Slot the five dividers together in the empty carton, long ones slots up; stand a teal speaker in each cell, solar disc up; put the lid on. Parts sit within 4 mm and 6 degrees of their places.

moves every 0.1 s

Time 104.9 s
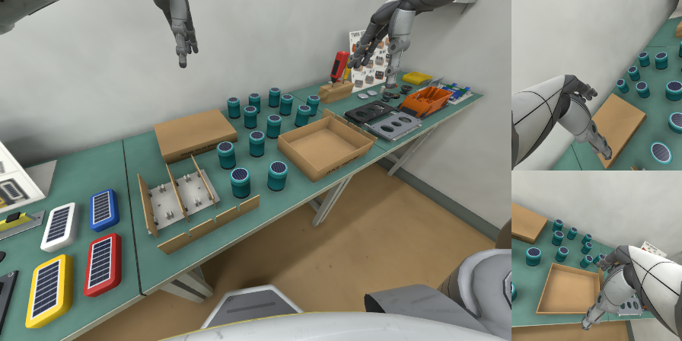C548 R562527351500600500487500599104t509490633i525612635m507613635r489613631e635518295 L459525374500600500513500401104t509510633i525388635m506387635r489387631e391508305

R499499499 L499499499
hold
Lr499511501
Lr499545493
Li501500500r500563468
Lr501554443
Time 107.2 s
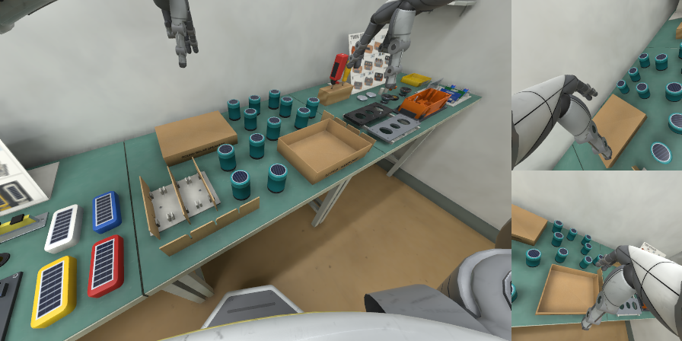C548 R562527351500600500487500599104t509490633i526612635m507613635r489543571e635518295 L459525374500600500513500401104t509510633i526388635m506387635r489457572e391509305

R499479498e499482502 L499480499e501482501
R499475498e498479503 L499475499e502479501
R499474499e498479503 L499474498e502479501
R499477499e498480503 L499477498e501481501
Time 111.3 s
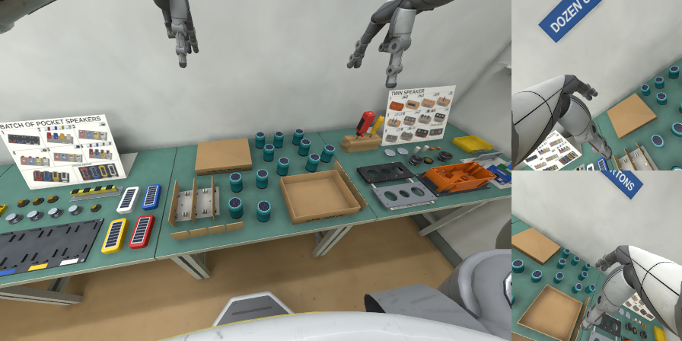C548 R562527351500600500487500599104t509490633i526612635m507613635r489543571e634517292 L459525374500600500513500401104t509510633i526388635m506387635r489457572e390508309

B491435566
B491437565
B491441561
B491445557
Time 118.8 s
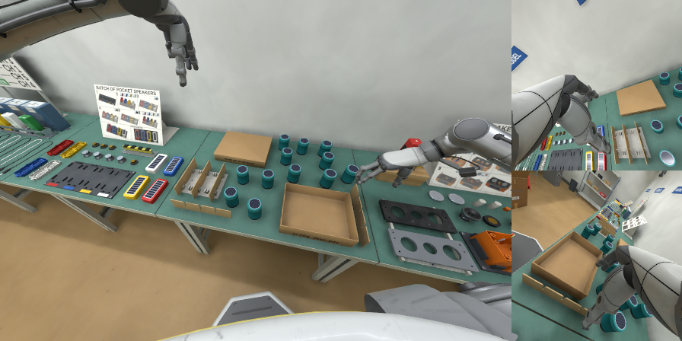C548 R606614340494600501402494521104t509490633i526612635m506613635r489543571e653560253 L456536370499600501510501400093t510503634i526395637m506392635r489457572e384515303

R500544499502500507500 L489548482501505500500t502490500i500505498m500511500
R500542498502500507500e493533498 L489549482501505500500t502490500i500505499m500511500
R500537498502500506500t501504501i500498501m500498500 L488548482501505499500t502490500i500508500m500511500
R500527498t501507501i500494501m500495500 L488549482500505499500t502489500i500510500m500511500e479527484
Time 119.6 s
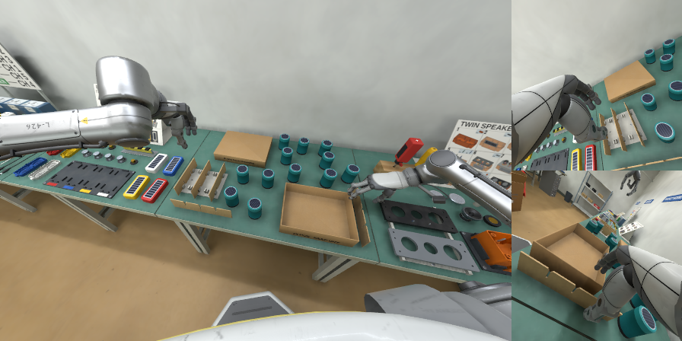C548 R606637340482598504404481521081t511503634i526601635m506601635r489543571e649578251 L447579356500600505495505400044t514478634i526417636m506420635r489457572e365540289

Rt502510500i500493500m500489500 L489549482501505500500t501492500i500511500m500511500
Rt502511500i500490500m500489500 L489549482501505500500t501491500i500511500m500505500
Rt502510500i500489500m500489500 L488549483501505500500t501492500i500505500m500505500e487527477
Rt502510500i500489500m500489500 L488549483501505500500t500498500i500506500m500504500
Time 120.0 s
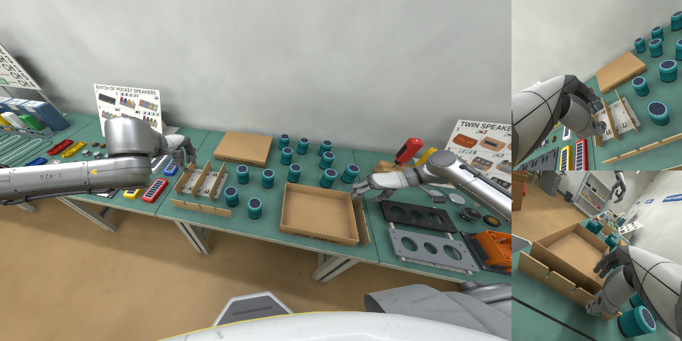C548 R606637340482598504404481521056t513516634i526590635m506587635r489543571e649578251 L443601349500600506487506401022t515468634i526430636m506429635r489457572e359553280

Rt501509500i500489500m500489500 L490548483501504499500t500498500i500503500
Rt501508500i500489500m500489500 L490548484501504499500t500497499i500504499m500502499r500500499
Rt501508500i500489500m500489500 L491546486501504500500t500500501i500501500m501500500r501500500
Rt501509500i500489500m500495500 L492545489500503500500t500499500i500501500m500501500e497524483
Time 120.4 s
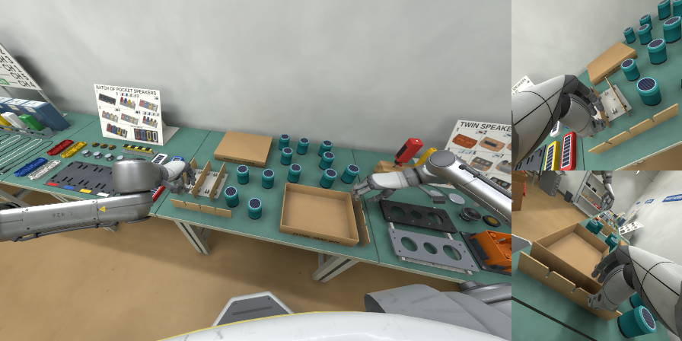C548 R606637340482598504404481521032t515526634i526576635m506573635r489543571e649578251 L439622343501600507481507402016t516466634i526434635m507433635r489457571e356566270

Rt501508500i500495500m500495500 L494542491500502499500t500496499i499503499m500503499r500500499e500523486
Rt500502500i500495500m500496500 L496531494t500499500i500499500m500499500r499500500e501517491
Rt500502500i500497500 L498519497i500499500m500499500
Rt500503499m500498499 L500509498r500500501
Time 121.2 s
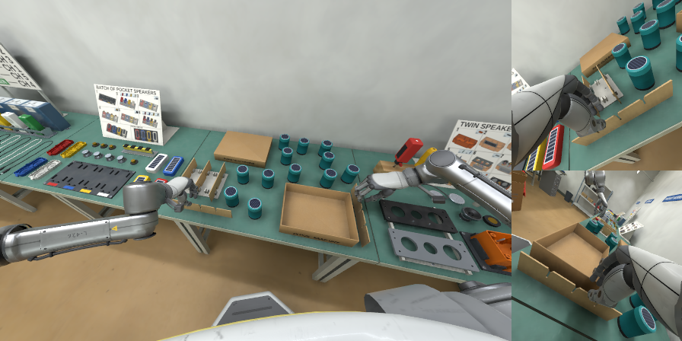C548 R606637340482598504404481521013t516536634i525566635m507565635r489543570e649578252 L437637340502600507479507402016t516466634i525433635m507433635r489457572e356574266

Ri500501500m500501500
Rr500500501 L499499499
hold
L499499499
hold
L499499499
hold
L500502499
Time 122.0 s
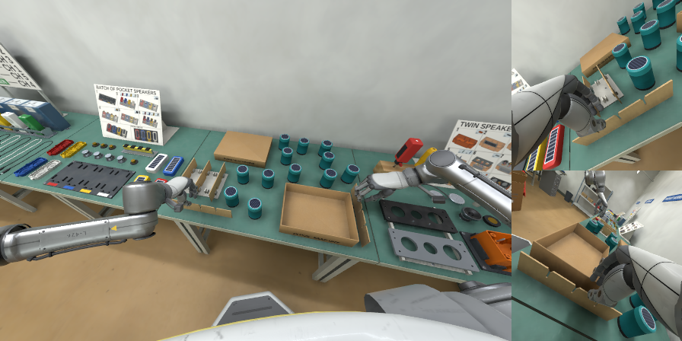C548 R606637340482598504404481521016t516534634i525567635m507567635r489543571e649578252 L437637340502600507479508402016t516466634i525433635m507433635r489457572e356574266

L500508499
L500515498
L500521498
L500521499t501496500i500503500m500503500
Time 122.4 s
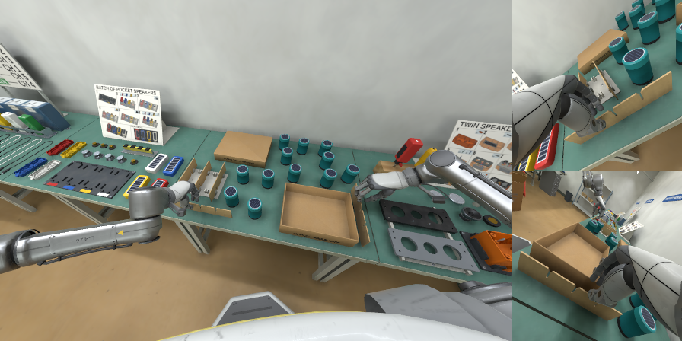C548 R606637340482598504404481521016t516534634i525567635m507567635r489543571e649578252 L437644340502600507479507402016t516466634i525433635m507433635r489457572e357578265

L500517499t501494500i500504500m500504500
L499510499501501500500i500504500m500504500
L499504499t501495500i500505500m500504500
Lt501495500i500505500m500504500
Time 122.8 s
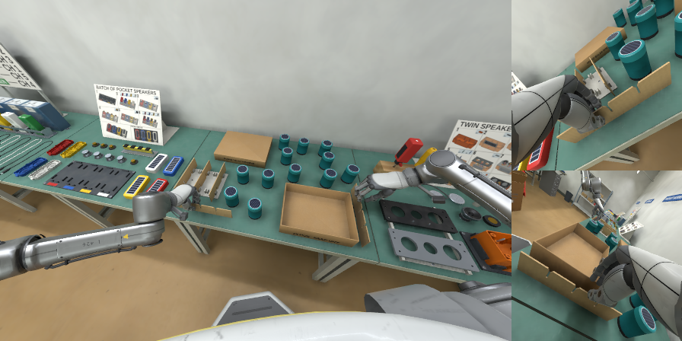C548 R606637340482598504404481521016t516534634i525567635m507567635r489543571e649578252 L437648340502600508478508403004t517459635i526439635m507438635r489457572e358582264

Li500505500m500504500
Lt501496500i500505500m500505500
Lt500500499i500500499m500505500
L500495499t501495498i499502499m500501499
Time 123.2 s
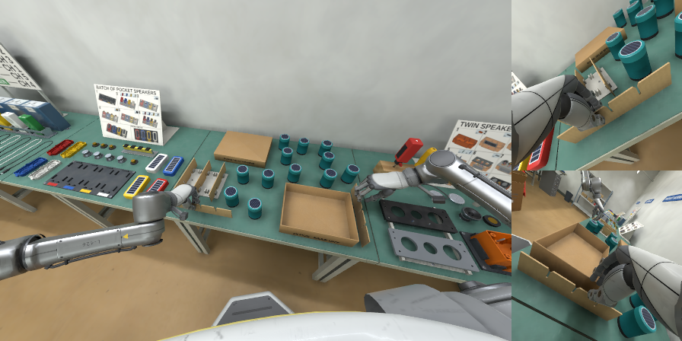C548 R606637340482598504404481521016t516534634i525567635m507567635r489543571e649578252 L437648340502600508478508403001t517459635i526442635m507442636r489457572e358582264

L500488499t501488496i499504498m500502498r500500497
L501476499t502481494i498508498m500504497
L503462499500499500500t502482493i498509496m499507496r500500497e495476510
L512456501t502483494i498510496r500500497e500476519
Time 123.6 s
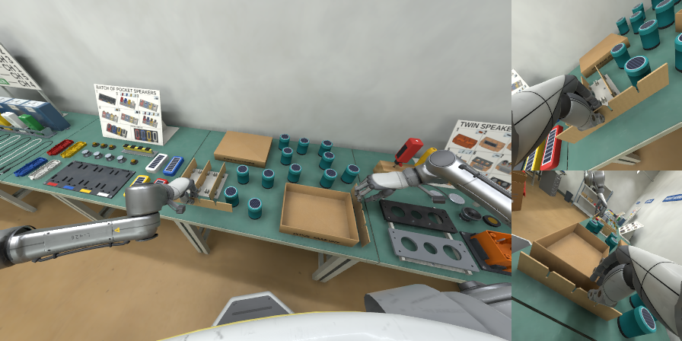C548 R606637340482598504404481521016t516534634i525567635m507567635r489543571e649578252 L439635340502600508479508403000t518456634i525441635m507442635r489457569e356576266

L527458503500499500500t501484494m499508496r500500497e510487530
L540466504499498500500t501484494r500500497e521500540
L548477506499497500500t501483494r500499497e532510547
L553487507500497500500t501483494r500499497e541516549
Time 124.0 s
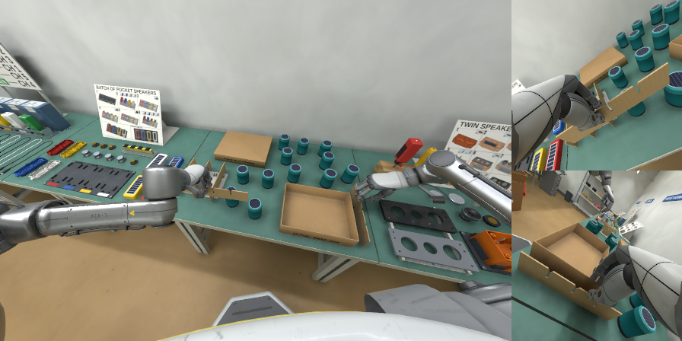C548 R606637340482598504404481521016t516534634i525567635m507567635r489543571e649578252 L457623343502600508483508402000t517456634i526442635m507442635r489456564e365575281

L554494506500497500500t501483494r500499497e546518546
L554496504500497500500t501483494r500499497e550518542
L554498503500497500500t501483494e553516538
L555499500501497500500t501483494r500499498e555514534
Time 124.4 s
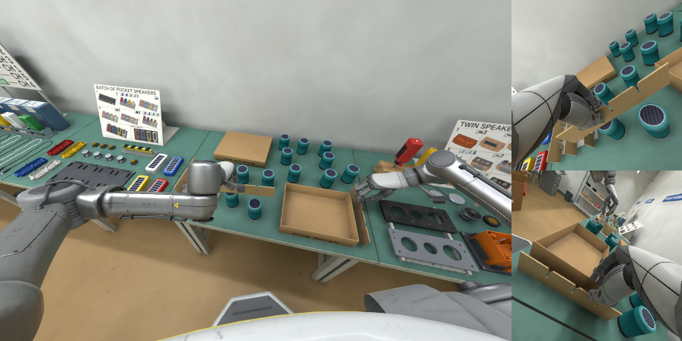C548 R606637340482598504404482521016t516534634i525567635m507567635r489543571e649578251 L481622345501600507487507401000t517456635i526441635m507442635r489455561e386582300

L555499497501497500500t501483493r500498499e556513530
L554498495500497500500t501483493e557511525
L554499492500498500500t501484493e558510520
L554499489501498500500t501484494e558509516
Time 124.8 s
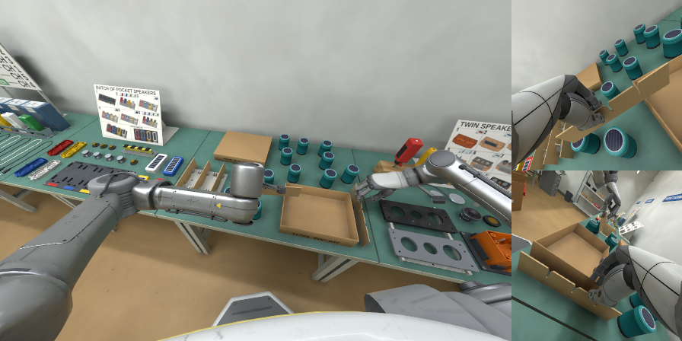C548 R606637340482598504404481521016t516534634i525567635m507567635r489543571e649578251 L505622342501600507491507401000t518456634i526442635m507442635r489453560e411587311

L553499486501497500500t501484494e559508512
L552498483500497499500t501483494e557497512
L551499480500497499500t501483494e555479516
L550499480500497500500t501483494m500507497e555467517
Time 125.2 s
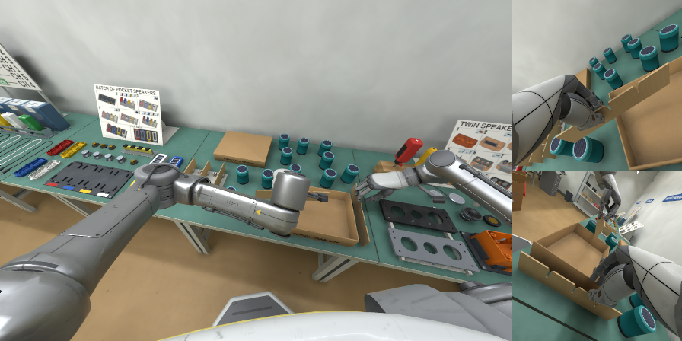C548 R606637340482598504404481521016t516534634i525567635m507567635r489543571e649578251 L528622335500600508496508400000t517456634i526442635m507442635r489453560e436585317

L549499480500497500500t501483494e556464513
L546500480t501483494e553461509
L543502481500498499500t501483493e552462504
L534505485500498499500t501484493m499508496e543468500
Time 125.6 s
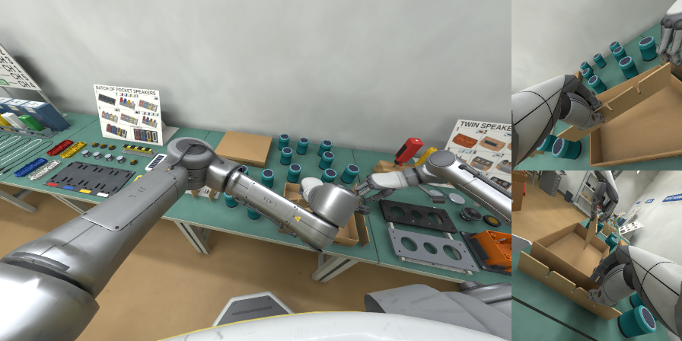C548 R606637340482598504404481521017t516534634i525567635m507567635r489543571e648578251 L548623327500600508500508400000t518456634i526442635m507441635r489453560e460568321

L520509491t501484494e529479498
L508512496t501484494e516484499
L501514498500500499500t501483494e510486500
L499511498t501483494e506490500
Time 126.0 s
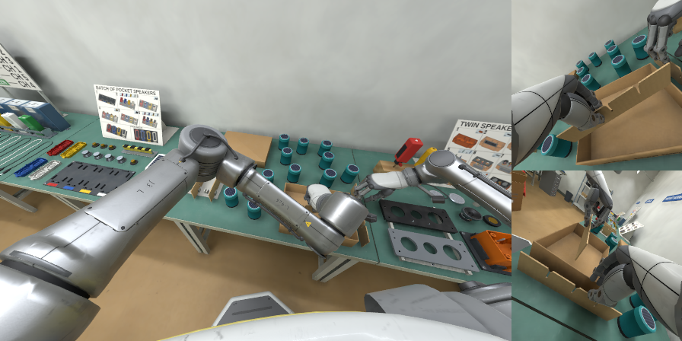C548 R606637340482598504404481521017t516534634i525567635m507567635r489543571e648578251 L552630326500600508501508400000t517456634i526442635m507442635r489453560e469560321

L499505499t501483494
Lt501483493
Lt501483493
Lt501483493
Lt501483494
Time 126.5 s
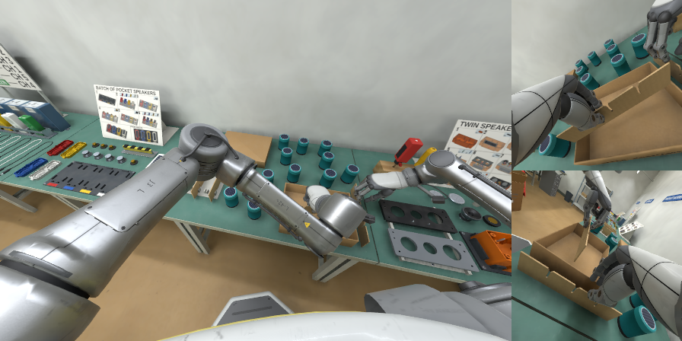C548 R606637340482598504404481521017t516534634i525567635m507567635r489543571e648578251 L552631326500600508501508400000t517456634i526442635m507442635r489453560e469560321

L499501498499500499500t501483494
L499505498498500499500t501483494
L499509498t501483493
L499513499500502500500t501483493
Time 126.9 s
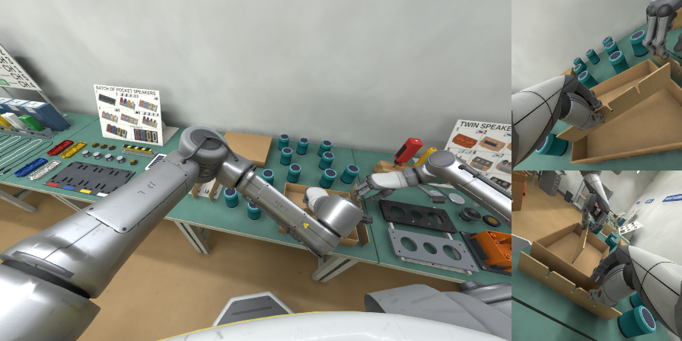C548 R606637340482598504404481521017t516534634i525567635m507567635r489543571e648578251 L552634326501600506501506400000t517456634i526442635m507442635r489453560e468561320

L499517500500506500500t501483493
L499518501500510500500t501483494e490516499
L499517502500512499500t501483494e484523499
L499515502500512499500t501483494e484523498
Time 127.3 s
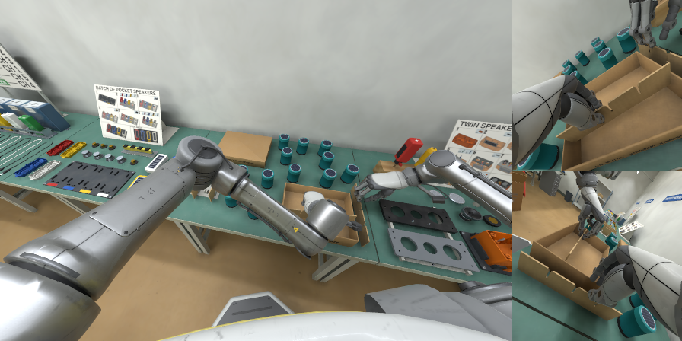C548 R606637340482598504404481521017t516534634i525567635m507567635r489543571e648578251 L552641327502600506485506401000t517456634i526442635m507442635r489453560e465568320

L498512502500509500500t501483493e488517498
L499509500500506500500t501483493e493514497
L500508499t501483493e496514496
L499506499t501483494e497514496
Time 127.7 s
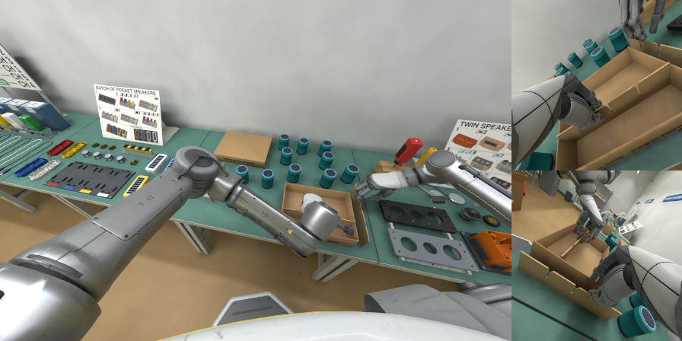C548 R606637340482598504404481521017t516534634i525567635m507567635r489543571e648578251 L552646327502600505478506403000t517456634i526442635m507442635r489453560e461574319

L499505499t501483494e497515495
L499503499t501492497i499505498m499504498e498511496
L499501499t500500499i500501500m500501500
Lt500501500i500499500m500499500
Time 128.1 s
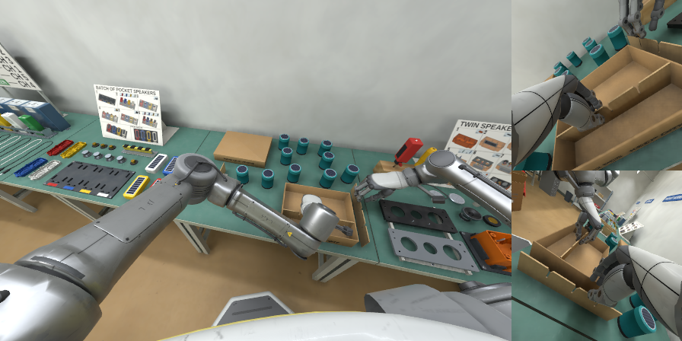C548 R606637340482598504404481521017t516534634i525567635m507567635r489543571e648578251 L552647327502600505478506403000t517458634i526441636m507441635r489453560e460579318

hold
Lt500499500i500498500m500498500
Lt500500499
Lt500502500i500497500m500497500
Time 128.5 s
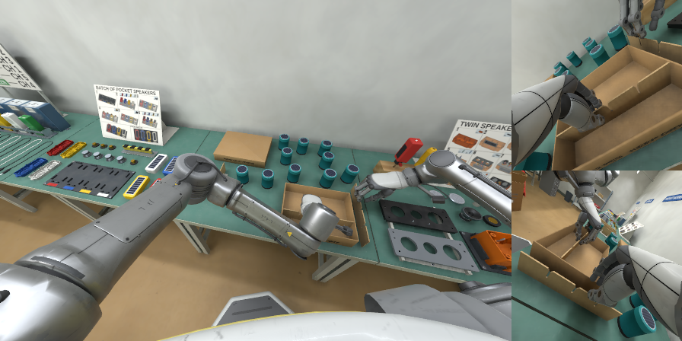C548 R606637340482598504404481521017t516534634i525567635m507567635r489543571e648578251 L552647327502600505478506403003t517458634i526439636m507439635r489453560e460579318

Lt500503500
Lm500499500r500501502
Lr500502505
Lt500501500i499500500r500501506
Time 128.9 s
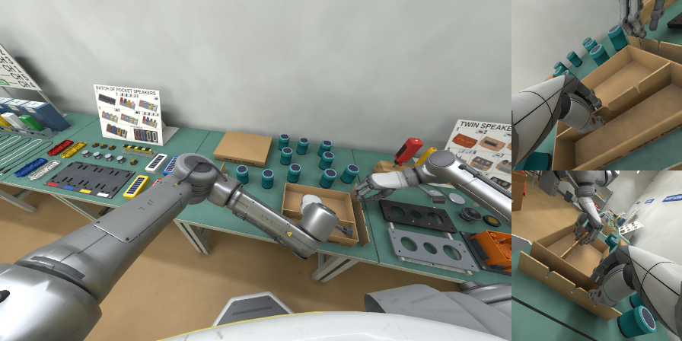C548 R606637340482598504404481521017t516534634i525567635m507567635r489543571e648578251 L552647327502600505478506403007t517461634i526437635m507438635r489455564e460579318

Lr500501506
Lr500501505
Lr500502504
Lt499503500i500497500m500497500r500501503
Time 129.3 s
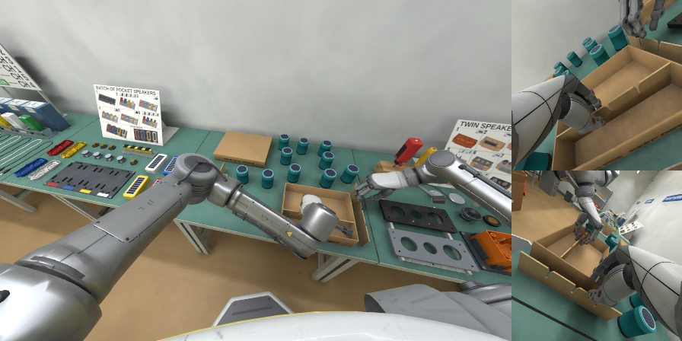C548 R606637340482598504404481521017t516534634i525567635m507567635r489543571e648578251 L552647327502600505478506403008t517461634i525437635m507438635r489456570e460579318

Lt499507500i500494500m500493500r500501502
Lt499507500i500494500m500493500
hold
Li500498500
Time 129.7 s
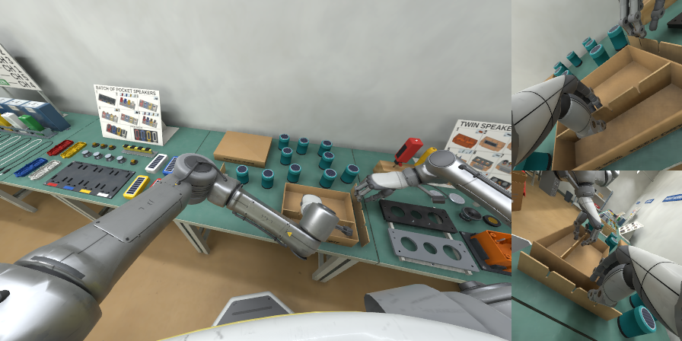C548 R606637340482598504404481521017t516534634i525567635m507567635r489543571e648578251 L552647327502600505478506403022t515468634i525431635m507430635r489457571e460579318

hold
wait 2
R500504498 L499497499
R500511498 L499493499
R499518498 L499488499
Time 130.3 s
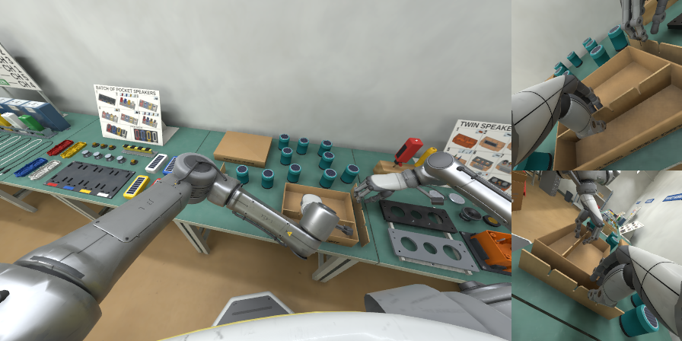C548 R606640340482598504404481521017t516534634i525567635m507567635r489543571e648579251 L552646327502600505478506403022t515468634i525430635m507430635r489457571e459578318

R499521499t500502500i500499500m500499500 L500484499
R499518499t501506500i500496500m500496500 L499483499
R499512499 L498482500t500498500i500502500m500502500
R498507498500500499500t501505500i500496500m500497501 L491477503500503500500t500496499e490483508
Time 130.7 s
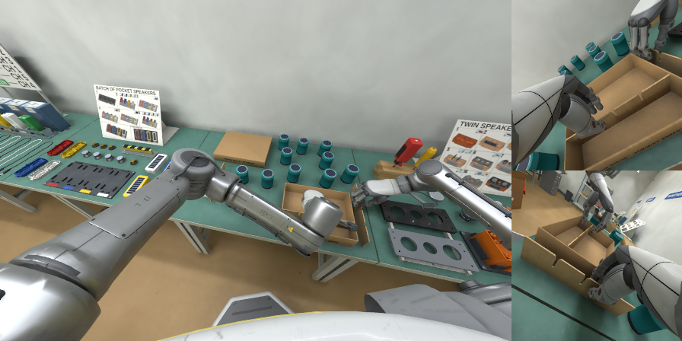C548 R606648340481598504404481521008t517539634i526564635m506562634r489543571e646584252 L552639327502600506478506403021t515468634i525431635m507431635r489457571e459575319

Rt501505500i500495500m500497501 L481473507500507500500t501491498i500504499m499504499r500500498e476476512
Rt501504500m500497501 L468476512501512500500t500499500i500501500m500501500r500499500e459477512
Rt501504500i500495500m500496500 L458482517500516500500t500497499i500502499m500502499r500500499e444477510
Rt500499500i500495500m501500500 L453488519500518500500t499504501i500499500m500499500r500500501e437479505
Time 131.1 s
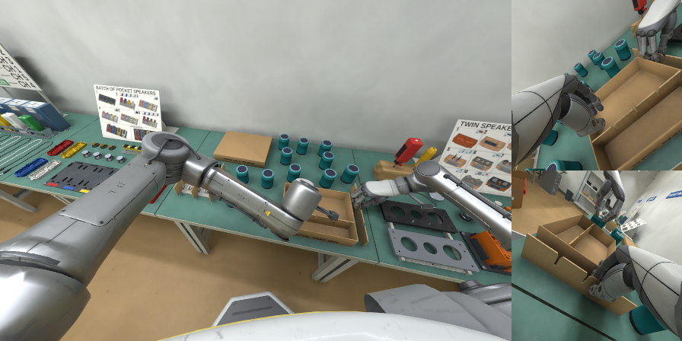C548 R606648340482598504404482521001t517542635i526560636m507559636r489543571e646584252 L539629333503600506462507408014t516464634i525433635m507433635r489456571e441565324

R500497499t500502499i500496500m500499499 L452493519500518500500e436479500
R500491499t501509497i499498499m500496498r500500499 L452496519500518500500i500499501m500499501e438479495
R500482499t502517495i498496498m499493497r500500497 L453498520500518500500e441478491
R497468499500498500500t502520493i498494497m499492496 L452499520499519500500
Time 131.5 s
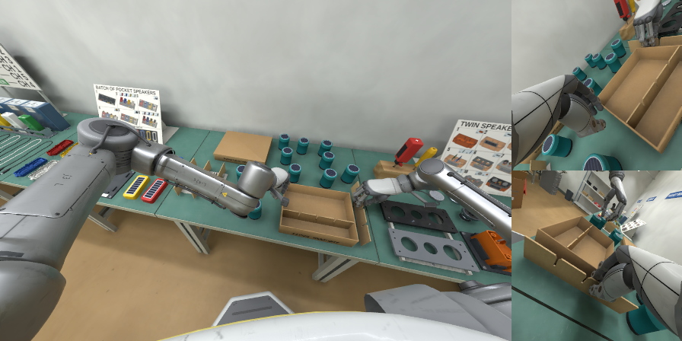C548 R606644340482598504404482521000t517543634i526559636m507558635r489543570e647582251 L519627341504600506438507421017t516466634i525433636m507433635r489457571e415556322

R493458499500496500500t502518493i498492496r500500497e507477506 L452499520499518499500
R487459500500491499500t502517493i498490496m500492496r500500497 L452500520500518499500
R481467501500485499500t501517493r500500497 L452500520500518500500
R477477503500482499500t501517494r500500497 L452501520499518500500
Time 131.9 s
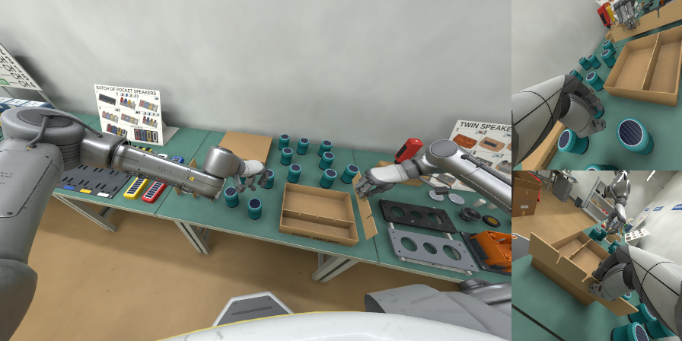C548 R601628340483599502402483507000t518545634i525559636m507558635r489543566e650574256 L499628350506600504419507441017t516466634i525433636m507433635r489457571e396545316

R475484503499481499500t501517494r500501497 L452500520499518500500
R475489502499481499500t501517494r500501497 L453500520500518500500
R475491502500481498500t501517493r500501497 L452499521500518499500
R474494502501481498500t501517493 L452499521500518499500e527451505
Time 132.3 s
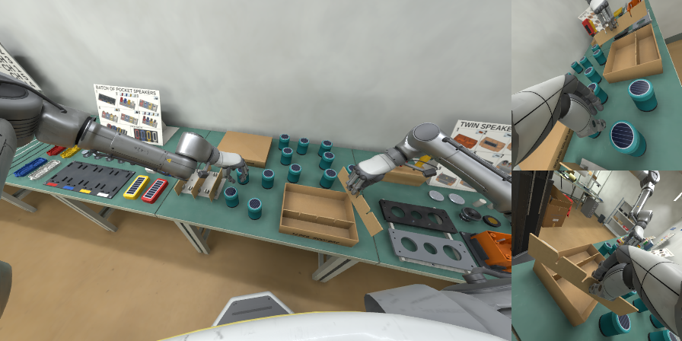C548 R591623341486599497403486479000t517544634i525559636m507558635r489544562e646575269 L479628359508600502406508466017t516466634i525433636m507433635r489457571e394526313

R474496501500481499500t501517493r500501498 L452498522500518500500e529467507
R474497501500481499500t501517493 L451499521500518501500e520488507
R474497502501481499500t501517494r500502499 L451501520500518501500e507508506
R474499502501481499500t501517494 L452504519499518501500e499523505
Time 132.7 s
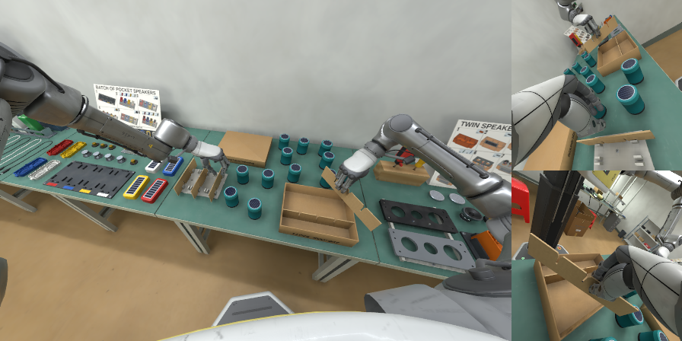C548 R580622342489599494414488451000t518544634i525559636m507558635r489546560e640579282 L459628368509600502401509493017t516466634i525433636m507433635r489457571e399519314

R474500501501482499500t501517494 L454507518499518501500e495536505
R474501501501482499500t501517493e480505531 L457510517499517501500e495544505
R475501501501481498500t501517493e482494532 L462514515500514501500e499548505
R475502501501481498500t501517493e483487533 L475515510500509501500e501542504
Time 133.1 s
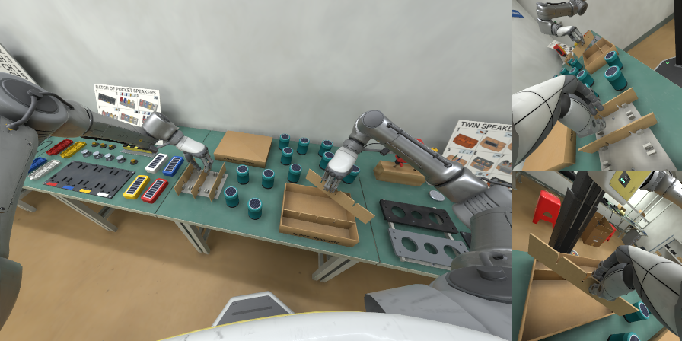C548 R569623343493600493431490429000t518544634i525559636m507558635r489547560e632580294 L441632376508600499402508517017t516466634i525433636m507433635r489457571e396535315

R475504501501481499500t501517494e482486532 L487514504499504501500e503532503
R476507501501482500500t501517494e480492529 L495508500
R479510501501485500500t501517494e480496525 L499502499500501500500
R486513500501489500500t501517494e485497518
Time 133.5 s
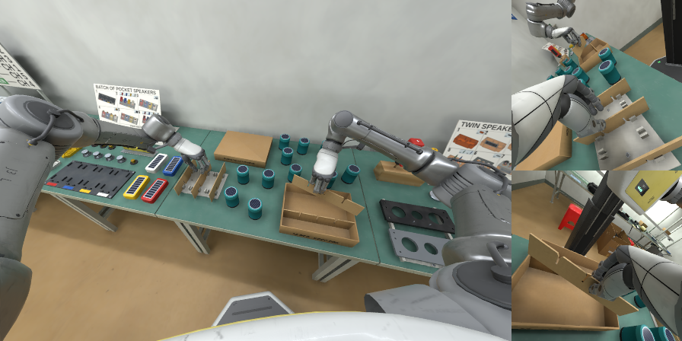C548 R559627344496600493452492413000t517544634i525559636m507558635r489547560e625575306 L438636377508600498403508522017t516466634i525433636m507433635r489457571e396542315

R492512499501494500500t501517493e490500510
R496506499t501517493
R499501499t501517493
R500500499500500500500t501517494m499492497
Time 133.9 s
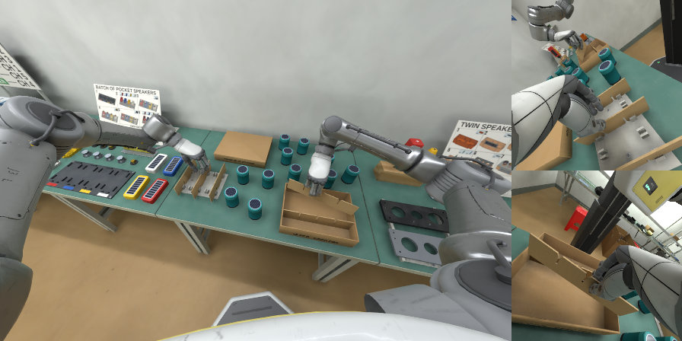C548 R557631344497600493457492410000t518544634i525559636m507558635r489547560e623576308 L438636377508600498403508522017t516466634i525433636m507433635r489457571e396543315

R500499499t500517494
Rt500517494 L499500498
R500499499500498499500t500517493 L500505498
R500499499500496499500t500517493 L500511498e502518500
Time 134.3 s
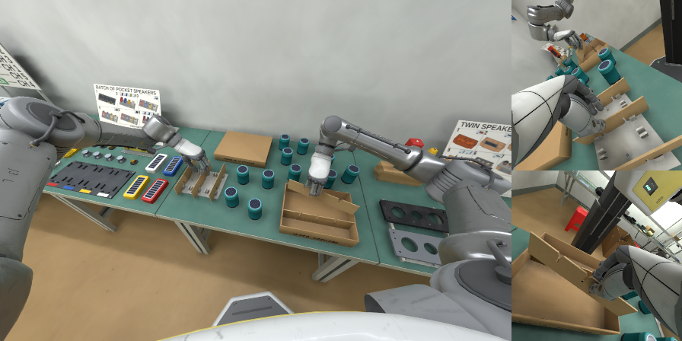C548 R557631344497600493458492409000t517544635i525559636m507558635r489547560e623576309 L438637377508600498403508522017t516466634i525433636m507433635r489457571e396544315

R499499499499496499500t500517493 L500518498e501526498
R499499499499496498500t500517493e493496509 L499522499t500498500i500502500m500502500e503529498
R499500499t500517493 L500519499t501495500i500506500m500505500e505525499
R499502499t500517493 L500512499m500505500e505520500
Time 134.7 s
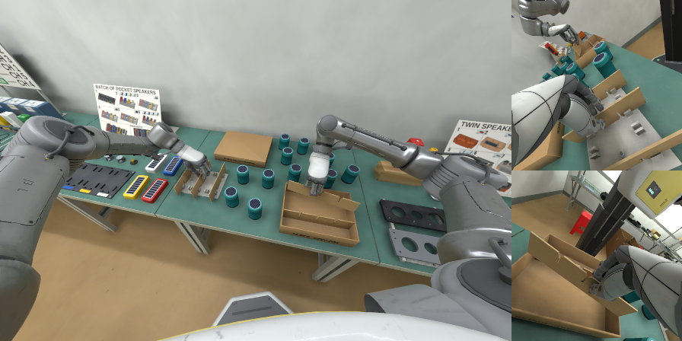C548 R557630344500600492463492407000t517544634i525559635m507558635r489547560e622574310 L438645377508600498403508522013t516464634i525435636m507435636r489457571e397553315

R500507498t500517493i499491496 L500506498t501496500i500506500m500506500
R500511498500499500500t500517493 Lt501496500i500506500m500506500
R499515498500496500500t500517494i498492497e494502505 Lt501496500i500506500m500506500
R499517498500493500500t500517494e492497509 Lt501496500m500505499
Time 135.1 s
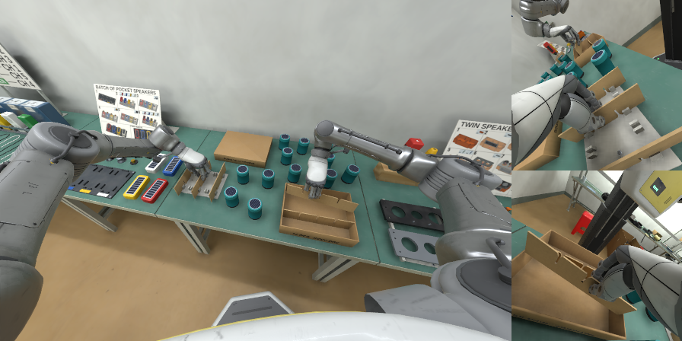C548 R557636344500600492465492406000t517544634i526558635m507558635r489547560e620575311 L438647377508600498403508522001t517460634i526442636m507442636r489457571e397555315

R499517497500489500500t500517494e489500510 Lt500498499i500503499m500502499
R498515496500487500500t500517494e488501510 L500498498t501491497i499505498m499504498r500500498
R498513496501489500500t500517493e489501509 L500494498t501485494i498507496m499506496r500500497
R499510497501493500500t500517493e492499507 L499486498t502483493i498508496m499507496r500500497
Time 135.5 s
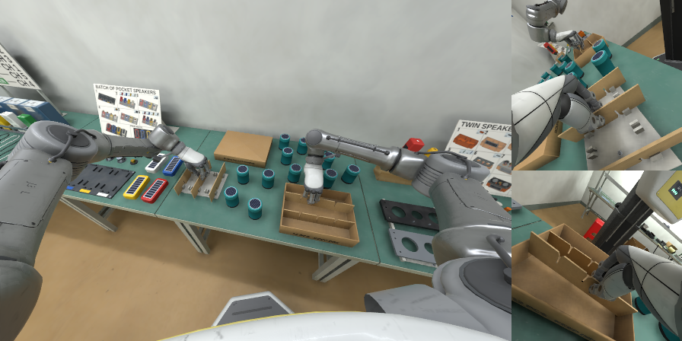C548 R557643343501600492482492402000t517544634i525559636m507558635r489547560e617575314 L438646377508600498403508522000t517459634i526444636m506444635r489457570e396554314

R500508498500496500500t500517493 L500474498t502483494i498509497m500507496r500500497
R500507498t500517494 L500464499t501484494r500500497
R500505499t500517494 L500459499t501484495r500500497
R500504499t500513495i499493497m499494497 L500461498t501484494r500499497
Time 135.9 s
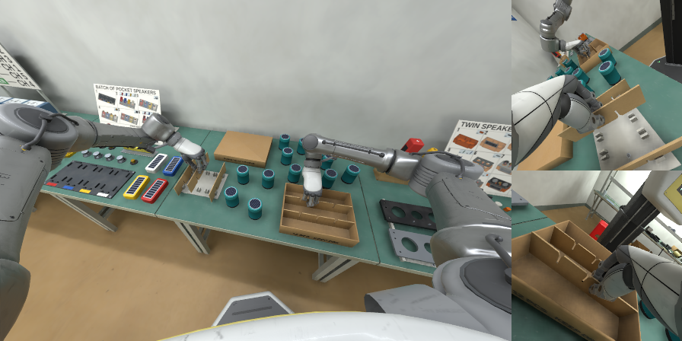C548 R557647343501600491485492401000t517544634i525559636m507558635r489547560e615576315 L438632377508600499403508522000t517458634i526444636m507444635r489456566e393543313

Rt500504498i500498499m500498499 L500471498t501484494r500499497
Rt500500499i500501500m500501500 L499482499t501484494r500499497
Rt500499500 L499491499t501484494r500499497
Ri500501500m500501500 Lt501484494
